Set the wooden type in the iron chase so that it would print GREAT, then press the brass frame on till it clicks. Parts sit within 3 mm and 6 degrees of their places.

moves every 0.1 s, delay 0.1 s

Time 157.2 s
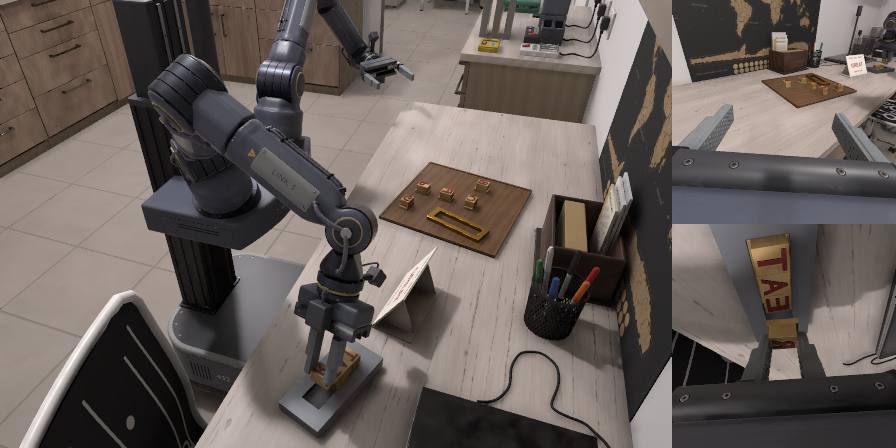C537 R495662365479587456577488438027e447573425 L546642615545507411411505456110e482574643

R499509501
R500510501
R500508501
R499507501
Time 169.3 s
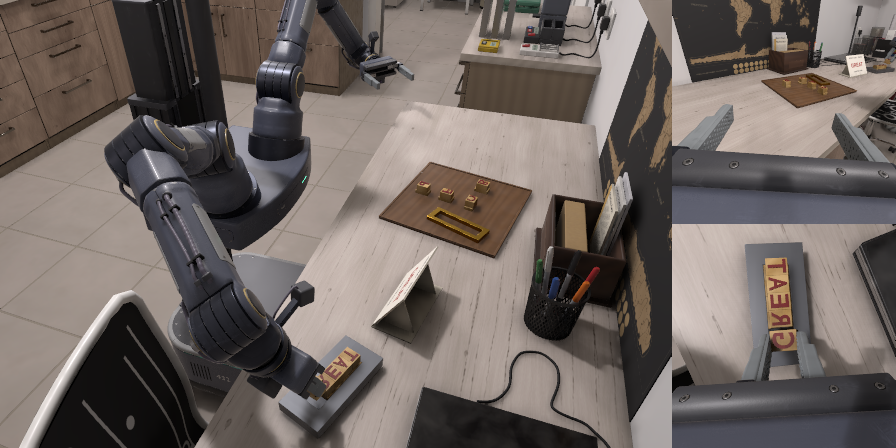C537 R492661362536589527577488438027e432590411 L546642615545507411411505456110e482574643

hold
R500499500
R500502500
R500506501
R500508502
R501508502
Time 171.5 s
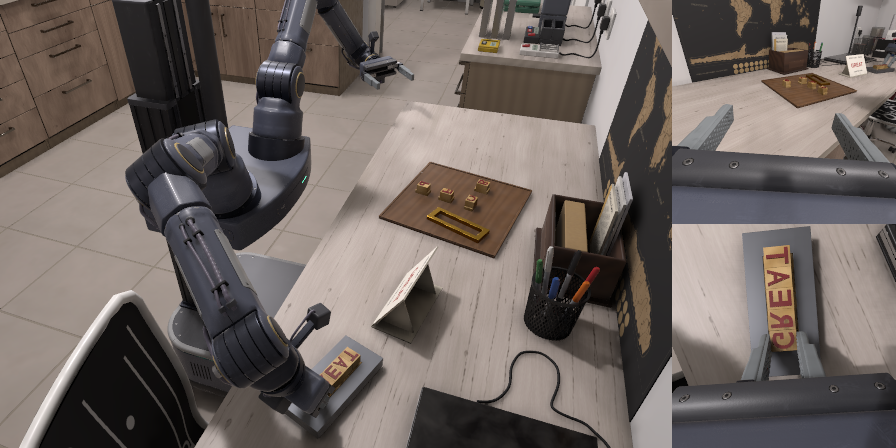C537 R493669362527590535578500438027e439598408 L546642615545507411411505456110e482574643

hold
hold
hold
hold
hold
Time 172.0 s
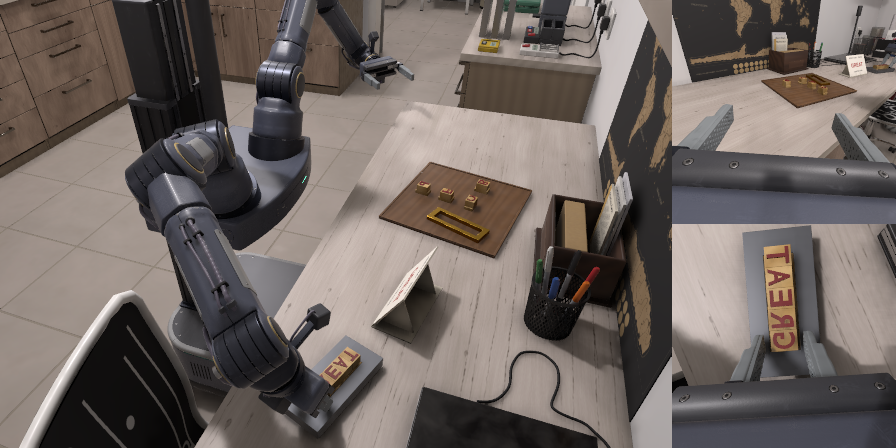C537 R493670363527590535578500438042e438598408 L546642615545507411411505456110e482574643

R500497500500500500520
R500495500
R500490503499499500500
R500486507499498500500
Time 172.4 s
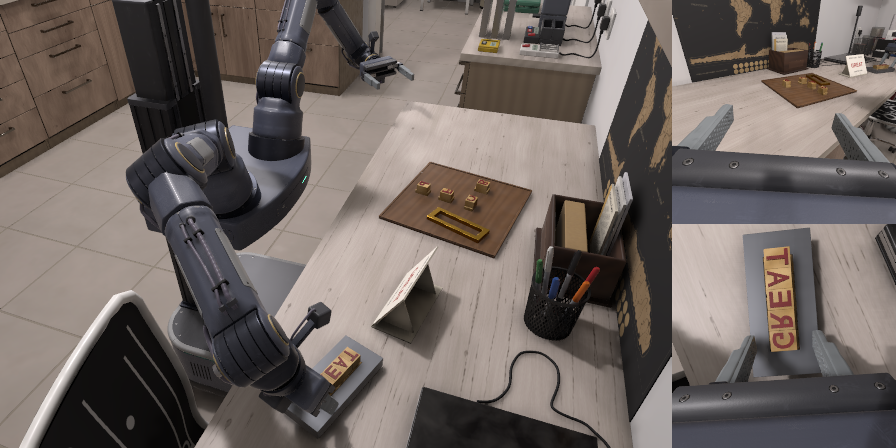C537 R493668363527590534579500438062e439597408 L546642615545507411411505456110e482574643

R502481515497495501500
R504480524496492503500
R505480537493488504500e493465518
R506485546492486505500e492462523
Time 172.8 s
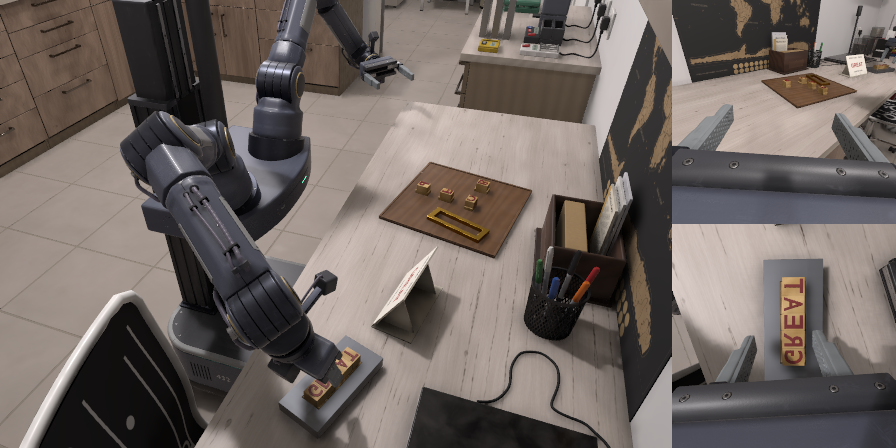C537 R495660373519593531585500448062e437585414 L546642615545507411411505456110e482574643

R509489553491484504500
R511494557490482504500
R512498558489482504500
R514500559489482503500
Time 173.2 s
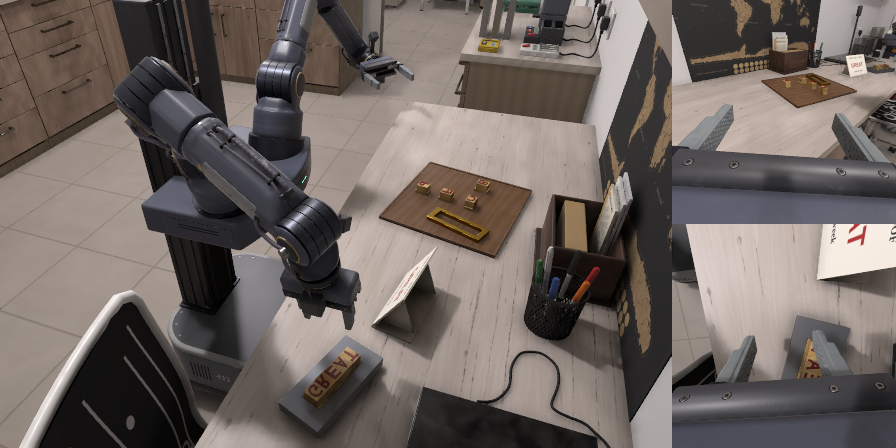C537 R501657400506598517597499475062e436570426 L546642615545507411411505456110e482574643

R516501557490482503500
R519501556489482502500
R524501555489482501500
R527501554489482500500
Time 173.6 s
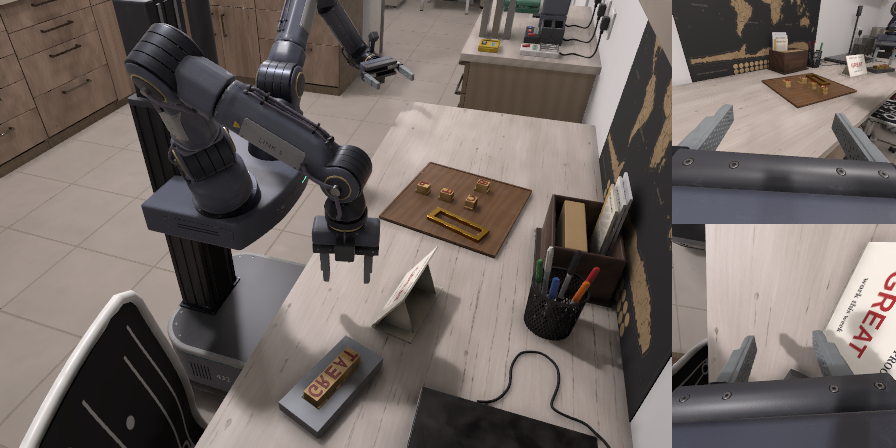C537 R509658422500600503600500498062e441563433 L546642615545507411411505456110e482574643

R531501551489482499500
R534501550489482498500
R538500548489482497500
R541500547489482497500e540510508
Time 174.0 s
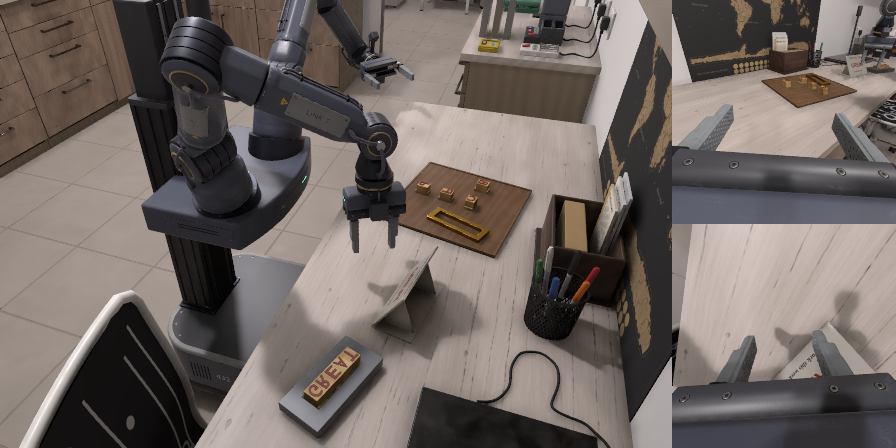C537 R524658443504599487597500525062e454564437 L546642615545507411411505456110e482574643

R543500544490482496500
R545501542490482495500
R547501542490482494500
R547503539491482494500
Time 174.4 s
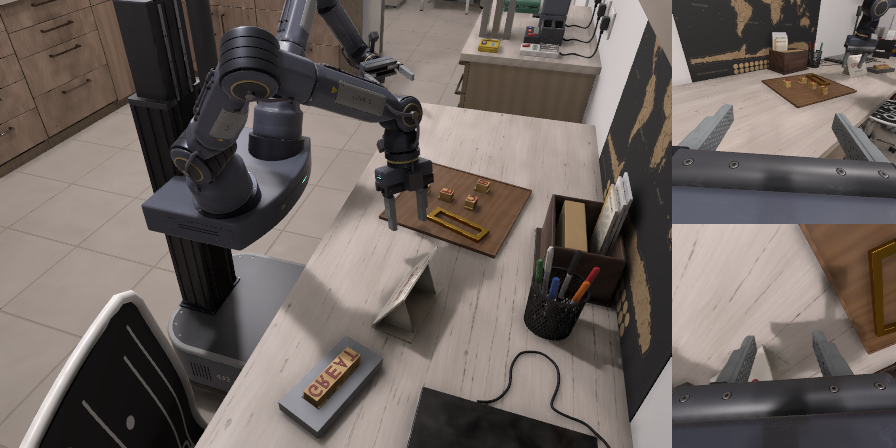C537 R544659462515595474586500550062e473569444 L546642615545507411411505456110e482574643

R546505536491483493500
R544506532492484493500
R536506525494487494500
R526506517496490495500
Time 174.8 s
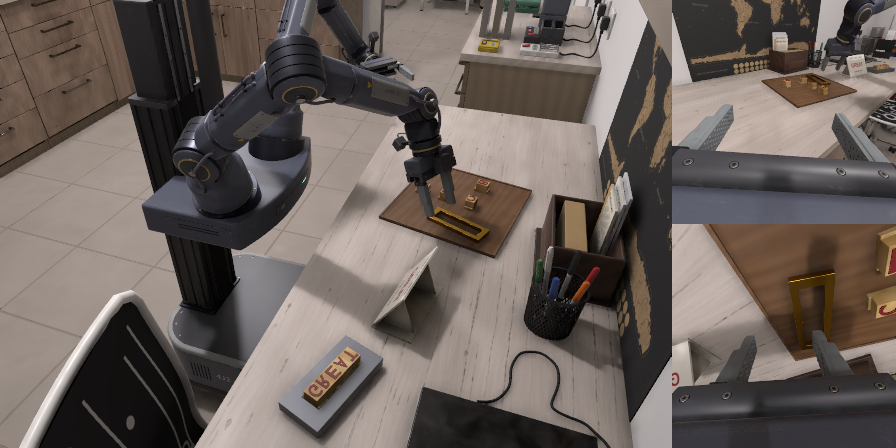C537 R564662477531589468571500570062e487575454 L546642615545507411411505456110e481574643

R516504510497494497500
R509502504498497498500
R503501501
hold
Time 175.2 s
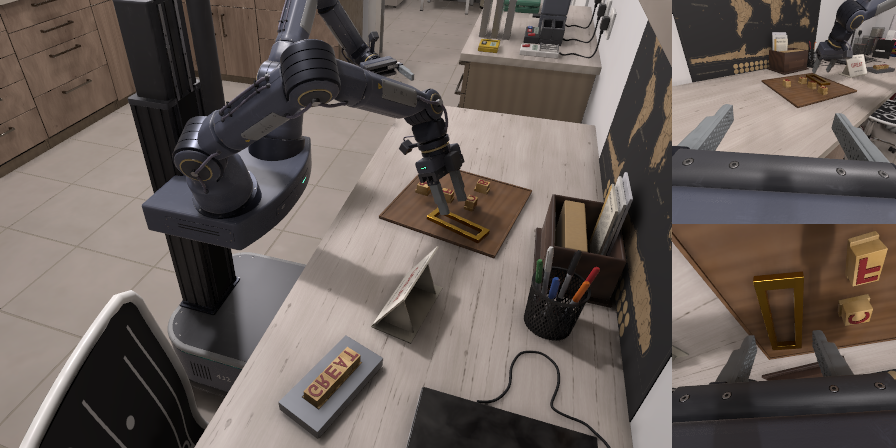C537 R568663480535588467568500573062e491577457 L546642615545507411411505456110e481574643

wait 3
R499499499
hold
R499499498
hold
R498499499
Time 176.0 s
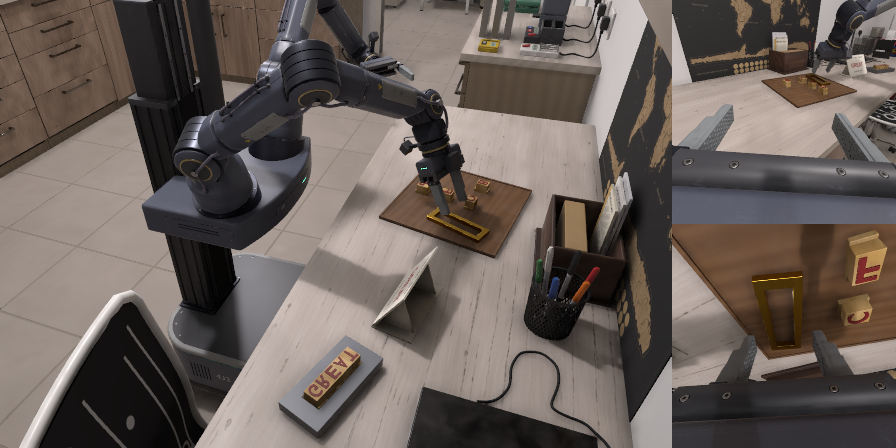C537 R568663479535588467568500573062e491577457 L546642615545507411411505456110e481574643

hold
R499500500
R501504498e503505496
R503509496
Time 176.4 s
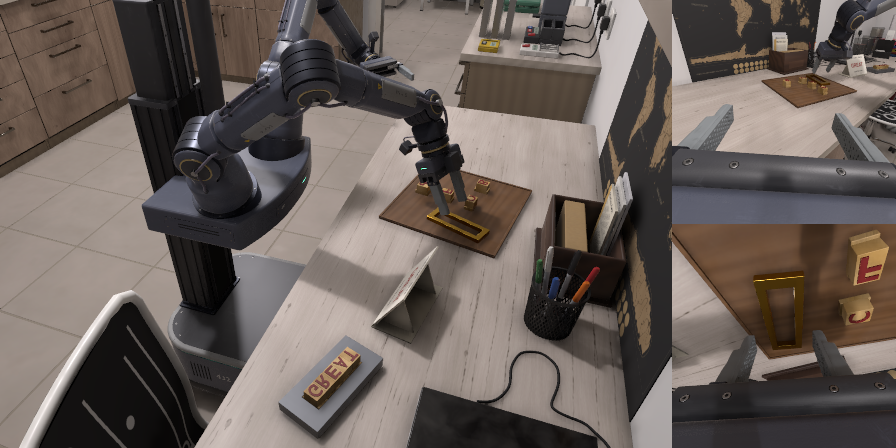C537 R568663479535588467568500573062e491578456 L546642615545507411411505456110e482574643

R505515493
R506518493
R505516494
R503511495
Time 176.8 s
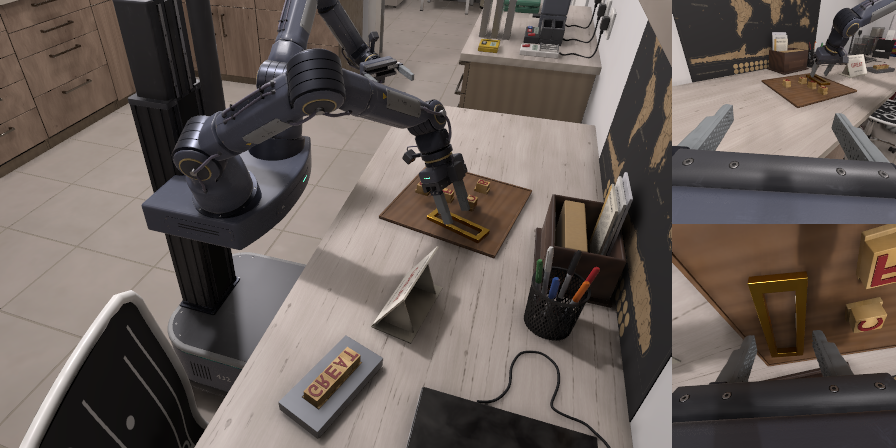C537 R571670477535588467568500573062e494582456 L546642615545507411411505456110e482574643

R501505497
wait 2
R499499499500500500460
R499499499500500500460
R499500500500500500460
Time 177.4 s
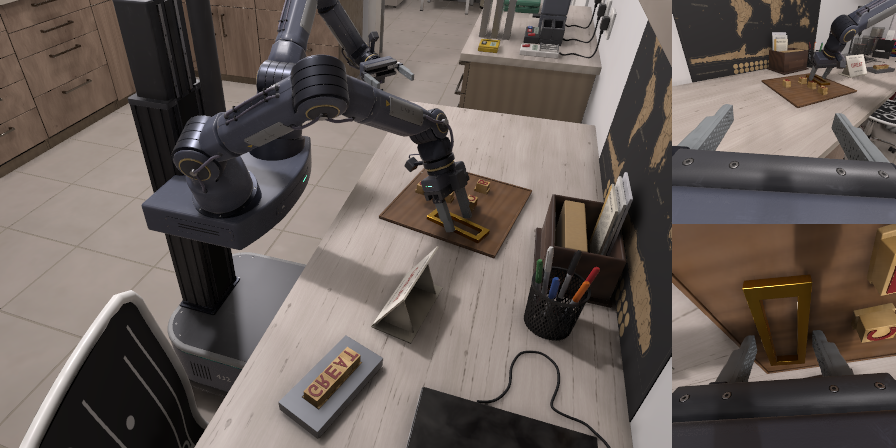C537 R572672476535588467568500573061e495583456 L546642615545507411411505456110e482574643

hold
R499499499500500500460
R499499499500500500490
R499499499500500500490
R499499500500500500490
hold
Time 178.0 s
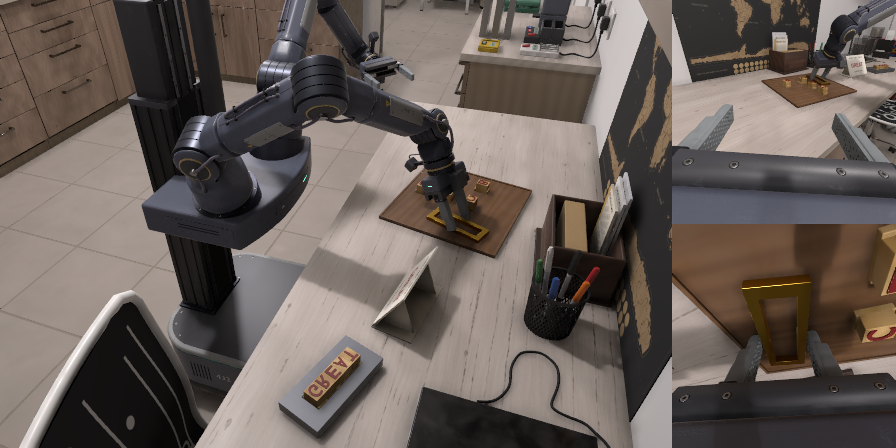C537 R572672476535588467568500573050e495583456 L546642615545507411411505456110e482574643

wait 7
R500499500
hold
hold
hold
R499497500
R498493499
R497485498
